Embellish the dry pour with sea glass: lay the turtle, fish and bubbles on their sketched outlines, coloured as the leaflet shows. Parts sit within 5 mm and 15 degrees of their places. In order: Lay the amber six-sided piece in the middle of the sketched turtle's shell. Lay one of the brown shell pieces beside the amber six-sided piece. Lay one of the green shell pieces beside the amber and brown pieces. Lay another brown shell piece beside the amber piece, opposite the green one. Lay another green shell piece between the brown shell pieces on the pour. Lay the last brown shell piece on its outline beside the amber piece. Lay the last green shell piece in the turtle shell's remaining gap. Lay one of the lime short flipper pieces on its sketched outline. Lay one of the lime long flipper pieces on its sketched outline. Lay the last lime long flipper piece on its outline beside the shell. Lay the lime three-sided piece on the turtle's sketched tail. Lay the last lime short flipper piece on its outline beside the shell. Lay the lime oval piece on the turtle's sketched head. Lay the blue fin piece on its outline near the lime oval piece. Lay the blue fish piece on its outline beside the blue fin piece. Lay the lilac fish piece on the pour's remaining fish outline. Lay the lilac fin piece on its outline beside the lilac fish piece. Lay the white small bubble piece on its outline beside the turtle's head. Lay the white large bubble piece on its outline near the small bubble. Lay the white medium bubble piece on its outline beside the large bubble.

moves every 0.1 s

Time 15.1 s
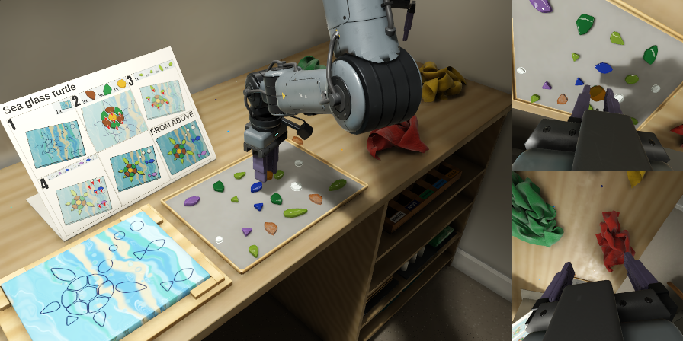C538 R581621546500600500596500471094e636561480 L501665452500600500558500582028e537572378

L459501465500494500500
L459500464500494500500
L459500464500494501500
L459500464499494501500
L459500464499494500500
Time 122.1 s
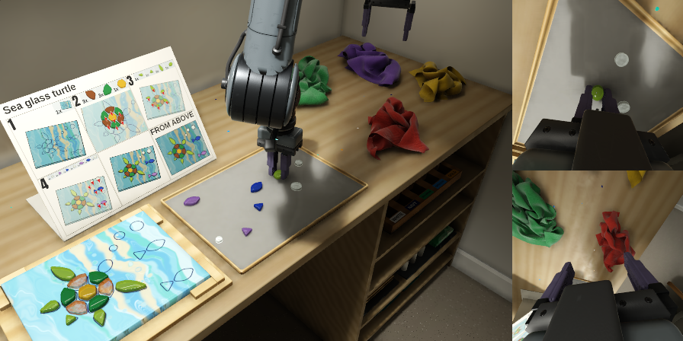C538 R581621546500600500596500471094e636561481 L511679473500600500590500456021e501581394

L500493500
L499485499
L494477494500499500500
L487472488500497500500
L475476478500497500500
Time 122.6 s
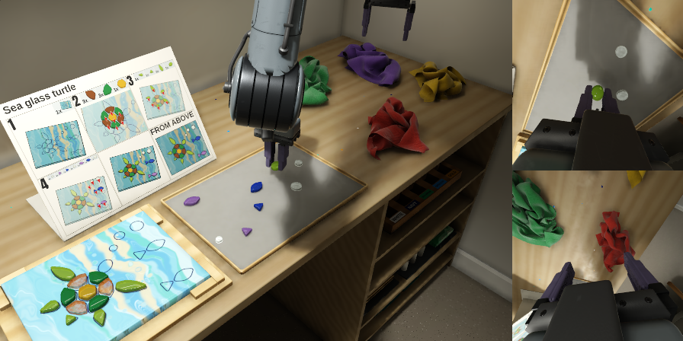C538 R581621546500600500596500471094e636561481 L508670470500600500590500457021e503579388

L466484470500497500500
L460492465500497500500
L459498464499497500500
L459500465499497500500
L459500465500497500500
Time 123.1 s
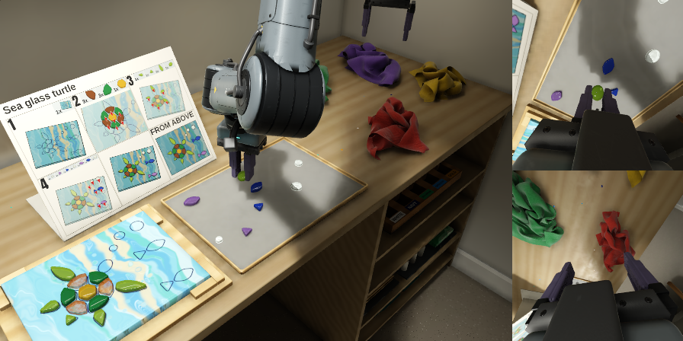C538 R581621546500600500596500471094e636561481 L488665451500600500593500462021e506573375

L459500464500497500500
L460501464499497500500
L460501465500497500500
L460500465500497500500e489489489
L459500464500497500500e488490491
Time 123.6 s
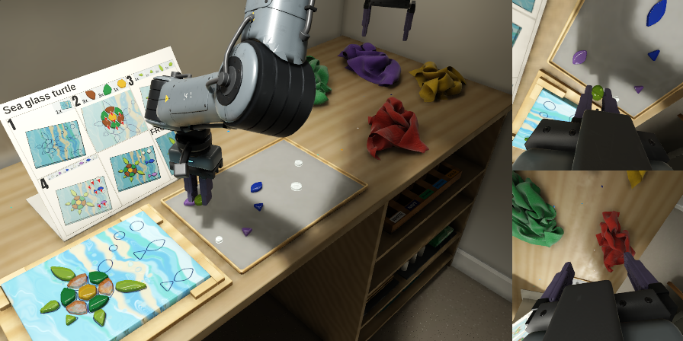C538 R581621546500600500596500471094e636561480 L466665431500600500595500468021e501567367

L459500465500497500500
L459500465500497500500
L459500464499497500500
L460501464499497500500
L460502465500497501500
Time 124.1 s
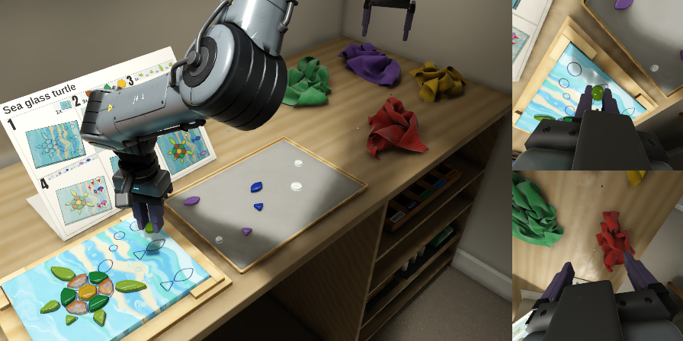C538 R581621546500600500596500471094e636561481 L446666412501600500596499473021e492561364

L461503466500497501500
L463504469500497500500
L471504476500497500500
L481503483
L491502491
